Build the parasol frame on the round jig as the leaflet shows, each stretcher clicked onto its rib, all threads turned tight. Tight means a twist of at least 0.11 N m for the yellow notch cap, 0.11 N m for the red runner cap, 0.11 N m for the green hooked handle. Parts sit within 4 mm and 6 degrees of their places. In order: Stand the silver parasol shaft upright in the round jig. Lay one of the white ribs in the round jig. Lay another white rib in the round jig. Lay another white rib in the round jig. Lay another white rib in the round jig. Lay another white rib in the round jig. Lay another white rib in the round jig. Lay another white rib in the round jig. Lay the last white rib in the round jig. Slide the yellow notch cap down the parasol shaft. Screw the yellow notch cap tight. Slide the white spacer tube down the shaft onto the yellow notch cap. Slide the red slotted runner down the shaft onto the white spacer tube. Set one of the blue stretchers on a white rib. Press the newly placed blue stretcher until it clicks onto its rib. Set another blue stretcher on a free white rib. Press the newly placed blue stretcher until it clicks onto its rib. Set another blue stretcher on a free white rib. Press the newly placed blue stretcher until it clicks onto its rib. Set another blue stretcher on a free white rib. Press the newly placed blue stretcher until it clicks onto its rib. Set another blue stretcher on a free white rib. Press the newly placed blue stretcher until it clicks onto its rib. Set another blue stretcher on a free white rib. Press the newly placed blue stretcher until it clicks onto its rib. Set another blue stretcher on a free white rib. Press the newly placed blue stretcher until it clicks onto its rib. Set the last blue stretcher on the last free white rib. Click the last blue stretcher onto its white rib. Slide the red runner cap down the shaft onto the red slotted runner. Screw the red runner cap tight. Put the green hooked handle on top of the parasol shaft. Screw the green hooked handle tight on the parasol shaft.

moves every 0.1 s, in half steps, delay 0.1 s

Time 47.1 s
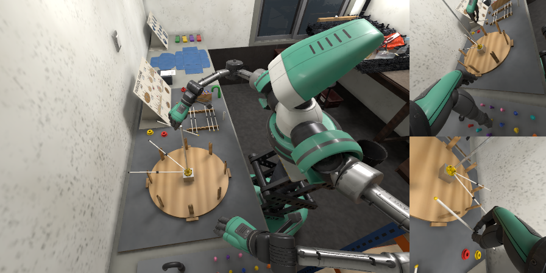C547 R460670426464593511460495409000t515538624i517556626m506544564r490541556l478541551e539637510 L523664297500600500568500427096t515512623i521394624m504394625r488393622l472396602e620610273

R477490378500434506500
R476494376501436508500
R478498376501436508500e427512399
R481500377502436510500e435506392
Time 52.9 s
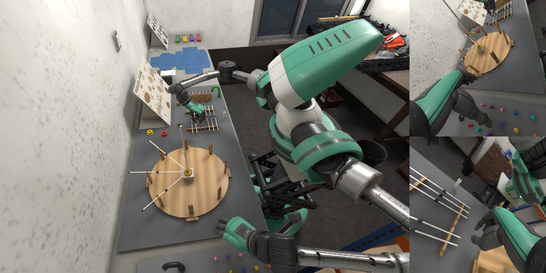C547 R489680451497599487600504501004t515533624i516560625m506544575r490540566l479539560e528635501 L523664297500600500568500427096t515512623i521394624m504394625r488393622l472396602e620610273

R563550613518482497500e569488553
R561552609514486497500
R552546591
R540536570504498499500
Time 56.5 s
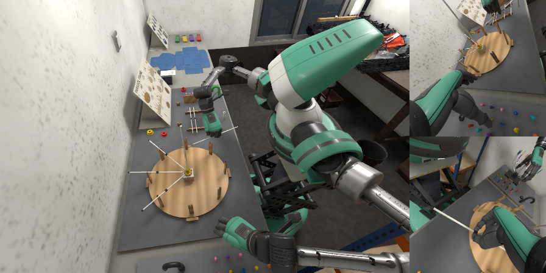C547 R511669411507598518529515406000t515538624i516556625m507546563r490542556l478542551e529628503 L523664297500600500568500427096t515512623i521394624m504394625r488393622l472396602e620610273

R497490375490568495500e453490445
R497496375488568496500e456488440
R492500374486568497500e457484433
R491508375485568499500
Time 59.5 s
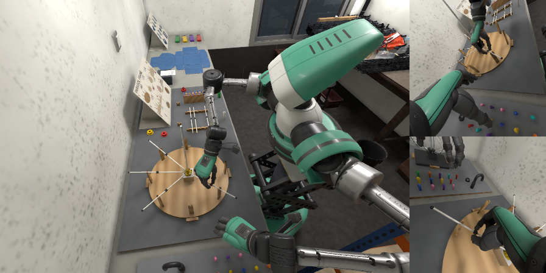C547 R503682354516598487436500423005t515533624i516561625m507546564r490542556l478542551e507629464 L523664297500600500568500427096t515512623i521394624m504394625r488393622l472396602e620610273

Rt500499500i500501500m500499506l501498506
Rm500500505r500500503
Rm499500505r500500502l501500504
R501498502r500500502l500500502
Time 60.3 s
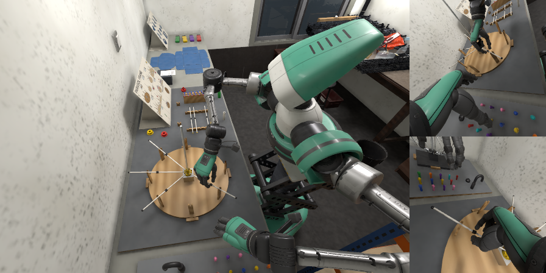C547 R502679355516598487438500422006t515532624i516562625m506543574r490540565l478539559e507628466 L523664297500600500568500427096t515512623i521394624m504394625r488393622l472396602e620610273

R510452586505452507500t500501500i500499500m500500501r500500501l501500500
R511460607505442509500t500503499i500496499m500500499r500500499l500500499
R509470619505436509500t499497501i499503501m500500501r500500501l500500501
R507480624505434509500t500503499i500497499m500500499r500500499l500500499e553506587
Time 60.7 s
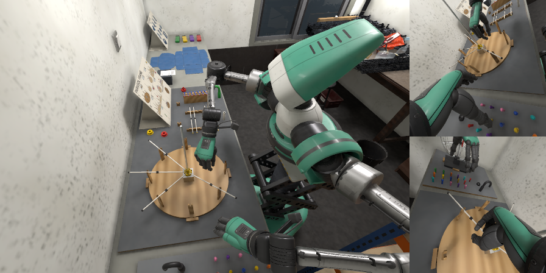C547 R504670372513599495465500406000t515536623i516559625m507543573r490540565l479539559e513625482 L523664297500600500568500427096t515512623i521394624m504394625r488393622l472396602e620610273

R506490626505434509500t500499500i500501500m500500501r500500501l500500501e556508579
R506498628504436509500t500498501i500502501e560512573
R506504628502436510500
R506508628501434508500
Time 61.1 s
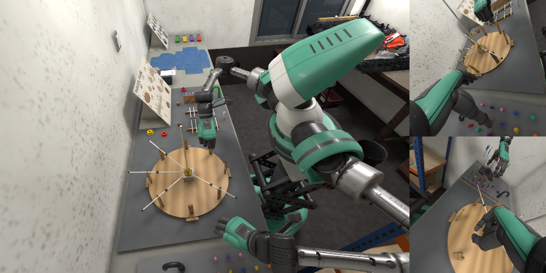C547 R505668399505600503512502401001t515535623i516559625m507543574r490540566l478539559e525627499 L523664297500600500568500427096t515512623i521394624m504394625r488393622l472396602e620610273

R505514629499434509500
R505518629497434508500
R505520629495434508500
R505524629494436507500
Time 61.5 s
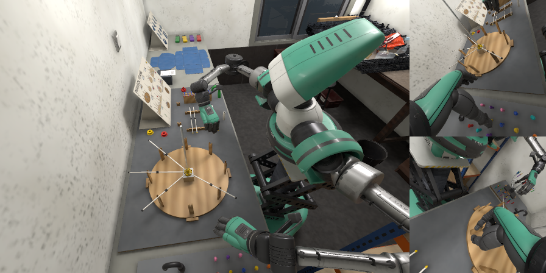C547 R506670426496600501556503417004t515533624i516561626m507543574r490540566l478539559e539629511 L523664297500600500568500427096t515512623i521394624m504394625r488393622l472396602e620610273

R505530629493436505500
R504534627493434503500
R506540626492434501500
R507546624492436501500
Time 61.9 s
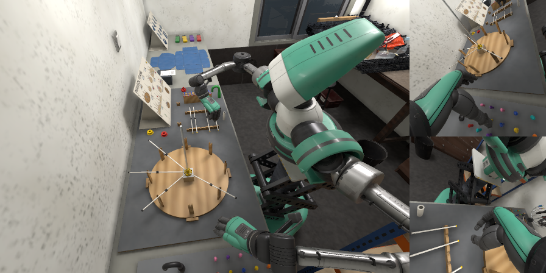C547 R507676452492599492587503451004t515533624i516561626m507543574r490540566l478539559e551630517 L523664297500600500568500427096t515512623i521394624m504394625r488393622l472396602e620610273

R510556616491436499500
R513562606491438499500
R514558587493448498500
R513550561496460500500
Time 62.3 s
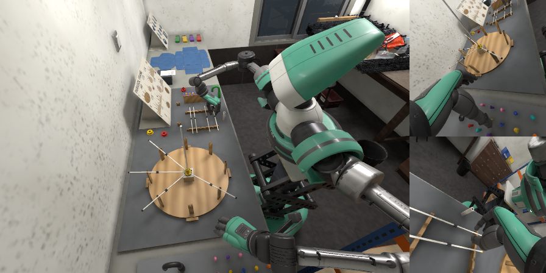C547 R509687476498598481600501495004t515533624i516561626m507543574r490540566l478539559e558630519 L523664297500600500568500427096t515512623i521394624m504394625r488393622l472396602e620610273

R509530535499476498500
hold
hold
hold
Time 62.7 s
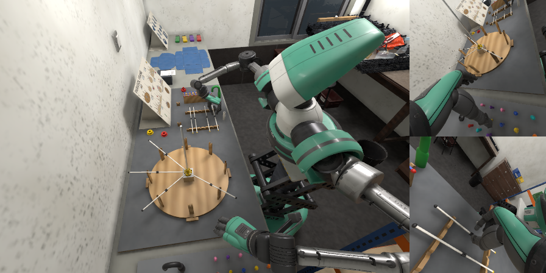C547 R511694484503598478599501514004t515533624i516561626m507543574r490540566l478539559e559630519 L523664297500600500568500427096t515512623i521394624m504394625r488393622l472396602e620610273

R501508497501500502500
R502514495
R502518495
R502520495
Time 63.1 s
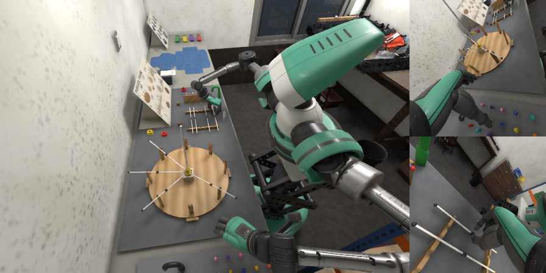C547 R512695484502598479599501514004t515533624i516561626m507543574r490540566l478539559e559630519 L523664297500600500568500427096t515512623i521394624m504394625r488393622l472396602e620610273

R500518496
R501514497t500503500i500497500
Rt500505500i500495500
Rt500505500i500494500
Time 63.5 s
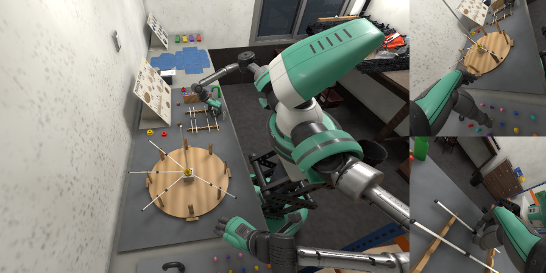C547 R512699483502598479599501514003t515534624i516560626m507543574r490540566l478539559e558631519 L523664297500600500568500427096t515512623i521394624m504394625r488393622l472396602e620610273

Rt500500499i501494500
Rt500502499i500497499
R500500500t501506498i501494498m500500499r500500499l501500499
Rt501511497i501492496m500500497r500500497l501500497
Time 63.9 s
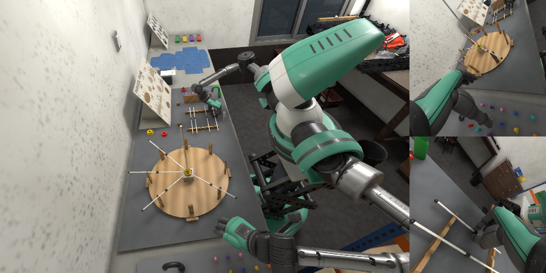C547 R512699483502598479599501514000t515535624i516555626m507543574r490540566l478539559e558631519 L523664297500600500568500427096t515512623i521394624m504394625r488393622l472396602e620610273

hold
R500498500m500500497r500500497l501500497
R499486498501502502500m500500497r500500497l501500498
R498470494501508502500m500500497l500500498
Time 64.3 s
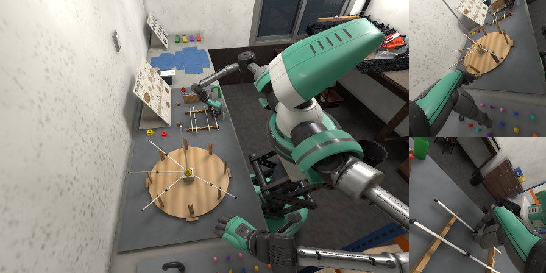C547 R512699483502598479599501514000t515537624i516555625m507543571r490540563l479539556e558631519 L523664297500600500568500427096t515512623i521394624m504394625r488393622l472396602e620610273

R497452482503522501500m500500497r500500497l500500498
R493438466503536501500
R489432444504550500500m500500497r500501497l500501498
R488434425505560502500
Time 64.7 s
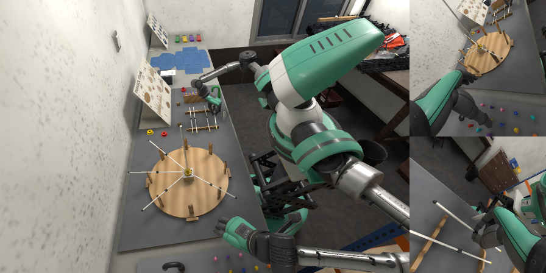C547 R511690479497598481600503499000t515537624i516556625m507544567r490540560l479539554e560629520 L523664297500600500568500427096t515512623i521394624m504394625r488393622l472396602e620610273

R490442412508562503500m500500497r500501498l500501498
R492450407508564503500
R492456400508564503500
R493462398510564503500m500501498r499501499l500501499
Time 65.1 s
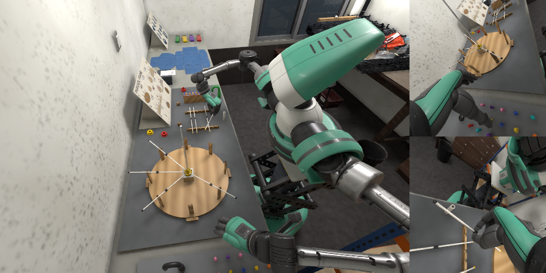C547 R508677462488599490590506456000t515537624i516555625m507544564r490541557l479540552e558629519 L523664297500600500568500427096t515512623i521394624m504394625r488393622l472396602e620610273

R492468396509564501500
R490472395508566499500
R489474393508566499500r500502499e446500476
R491478392507564497500e439498470
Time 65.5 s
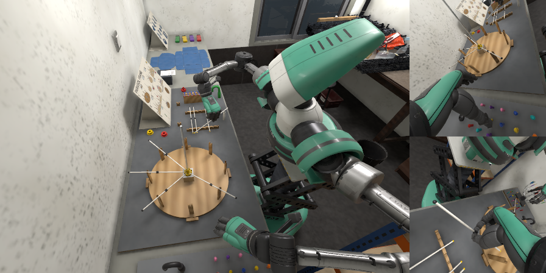C547 R506670441487599504559511420000t515537624i516555625m507545563r490542556l478541551e550630516 L523664297500600500568500427096t515512623i521394624m504394625r488393622l472396602e620610273

R489480393505564496500e434498463
R489484393503566497500
R487486394501566497500
R487486394499564498500
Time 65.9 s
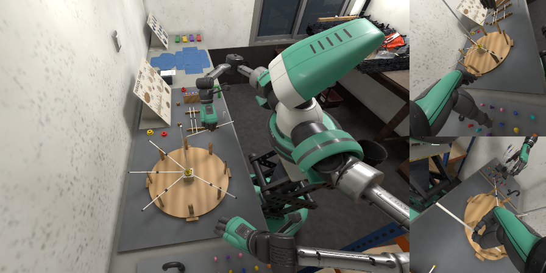C547 R504666419494599514517515403000t515537624i516556625m507545562r490543556l478542551e536629508 L523664297500600500568500427096t515512623i521394624m504394625r488393622l472396602e620610273

R487488394497564499500
R488492395496564500500e437486432
R485494394494564502500e440480422
R485496394493564505500e442480411
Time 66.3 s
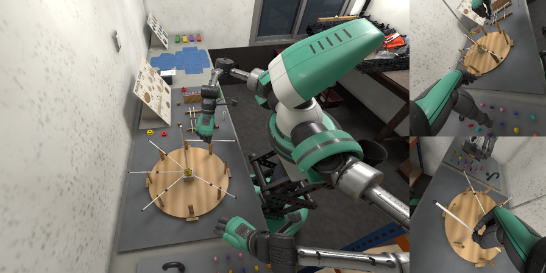C547 R502663396504599513471514405000t515537624i516556625m507545562r490543556l478541551e522628495 L523664297500600500568500427096t515512623i521394624m504394625r488393622l472396602e620610273

R483498395494564507500e447480400
R484502397494564507500e453482389
R481504396492564507500e462482380
R480510396495564508500
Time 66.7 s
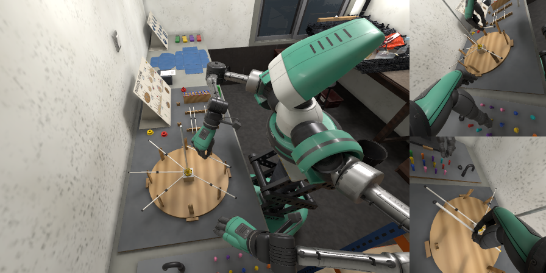C547 R499663374506600507431509428000t515537624i516556625m507545562r490543556l478541551e510623474 L523664297500600500568500427096t515512623i521394624m504394625r488393622l472396602e620610273

R474514399497564510500
R468520401497562510500
R459532409497554508500
R450542421498544507500e514512392
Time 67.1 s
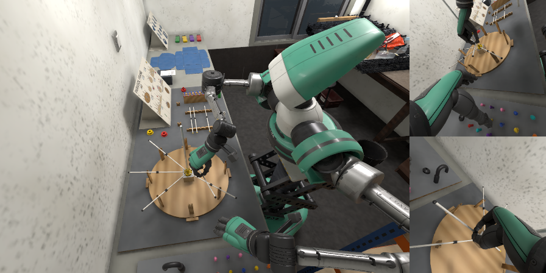C547 R493666353503600501406504467000t515537624i516556625m507545562r490543556l478541551e506621446 L523664297500600500568500427096t515512623i521394624m504394625r488393622l472396602e620610273

R448546443500530504500e515514421
R452542465500516504500
R471526485
R490510495
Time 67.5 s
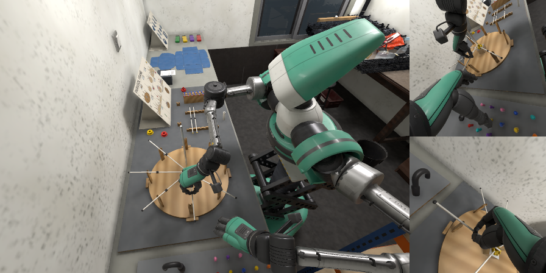C547 R483674340502600500401502490000t515537624i516556625m507545562r490543556l478541551e508625429 L523664297500600500568500427096t515512623i521394624m504394625r488393622l472396602e620610273

R498502501
hold
hold
R500506504501500502500
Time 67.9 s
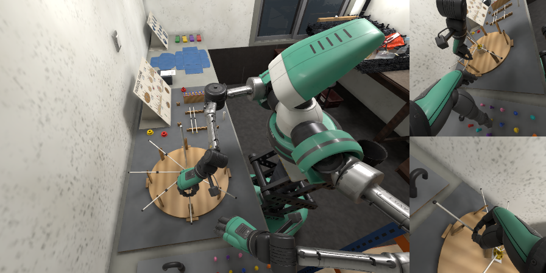C547 R481676339501600500400501490000t515537624i516556625m507545562r490543556l478541551e509625428 L523664297500600500568500427096t515512623i521394624m504394625r488393622l472396602e620610273

R498510507
R499514509501500502500t502509498
R499516509
R500518506501500502500
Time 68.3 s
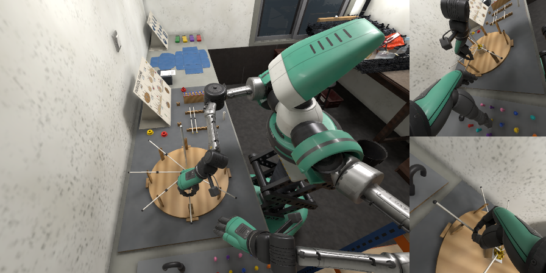C547 R481678341499600500400499490000t515537624i516556625m507545562r490543556l478541551e508626429 L523664297500600500568500427096t515512623i521394624m504394625r488393622l472396602e620610273

R501516502e500518500
R500514500e501522502
R500510500t501506498i501493498e501520502
Rt500502499i500498499e500512500
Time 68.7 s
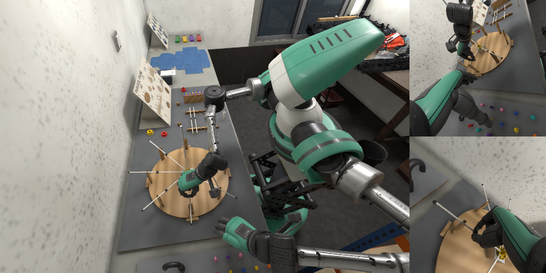C547 R481682341499600500400499490000t515537625i516556625m507545562r490543556l478541551e508630429 L523664297500600500568500427096t515512623i521394624m504394625r488393622l472396602e620610273

Rt500499500i500501500
Rt500499500i500501500
Rt500498500i500502500
Rt500498500i499503500
Rt500495500i499505500m500500502r500499501l500499501
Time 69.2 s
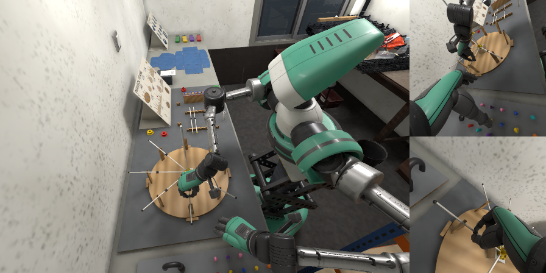C547 R481682341499600501400499490001t515535625i516558625m507545562r490543556l478541551e508631429 L523664297500600500568500427096t515512623i521394624m504394625r488393622l472396602e620610273

Rt500496500r500499502
Rt500498500m500500505r500498506l500499504
Rm499499508r500499504
Rr500498506l501499506
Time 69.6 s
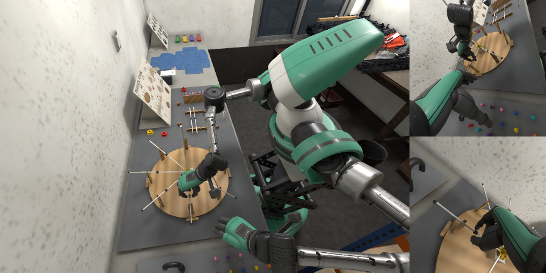C547 R481682341499600501400499490007t515531625i515562625m507544566r490542560l478540553e508631429 L523664297500600500568500427096t515512623i521394624m504394625r488393622l472396602e620610273

Rm500501504r500499505
Rm500500502l501499504
Rm500500502r500500502
hold
Rm500500502
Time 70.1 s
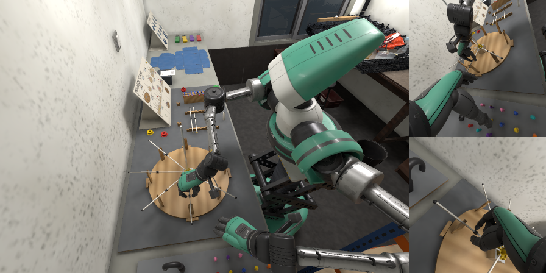C547 R481682341499600501400499490007t515531625i515563625m506544573r490540566l479539559e508631429 L523664297500600500568500427096t515512623i521394624m504394625r488393622l472396602e620610273

R503490503
R510480509t500501500i500499500
R528466528502500499500t501506499i501495499m500500499l500500499
R545458551503500497500t500502500i500498500m499500500l500500501
R556456579508500493500m500499500l500500501
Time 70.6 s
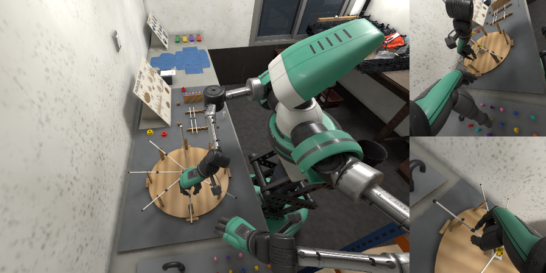C547 R484678344499600501400499490005t515533624i515561625m506544574r490540566l479539559e508629432 L523664297500600500568500427096t515512623i521394624m504394625r488393622l472396602e620610273

R559460604511500489500m500500501e490478579
R548468621514498486500e494480590
R532476629517498483500t500499500e501470603
R516484635519498482500e510466610
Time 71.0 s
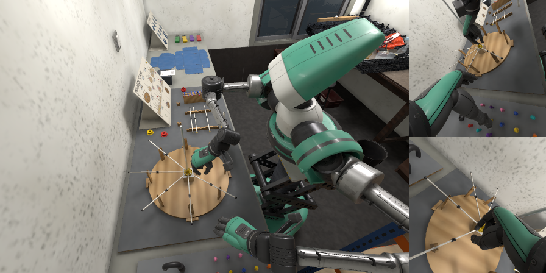C547 R495670364505600507401505490004t515534625i515560625m506544575r490540566l479539560e506626448 L523664297500600500568500427096t515512623i521394624m504394625r488393622l472396602e620610273

R504490638520498484500e519478617
R495500639516498485500e530498617
R487504640513496489500e544504625
R481510640e560508629
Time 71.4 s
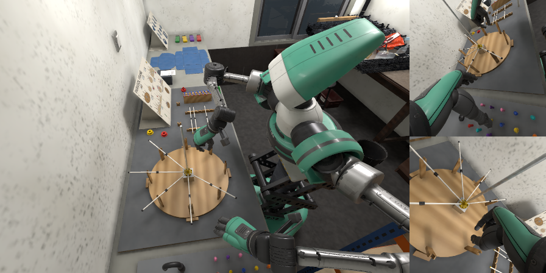C547 R498668393515597519402517489004t515533625i515560625m506544575r490540566l479539560e510622472 L523664297500600500568500427096t515512623i521394624m504394625r488393622l472396602e620610273

R478514639e577512629
R476518638496500501500
R471522637491500505500
R469526636487502511500
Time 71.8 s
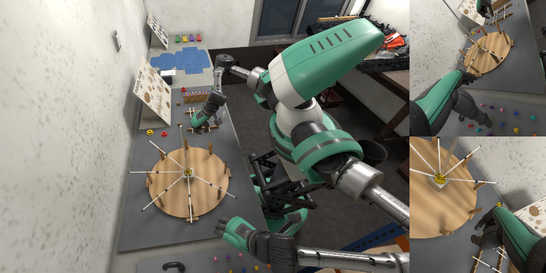C547 R493671423517596520403519488004t515533625i515560625m506544575r490540566l479539560e526624500 L523664297500600500568500427096t515512623i521394624m504394625r488393622l472396602e620610273

R468532634486502514500
R468536634484502515500
R469542632484500515500
R472552627486500514500
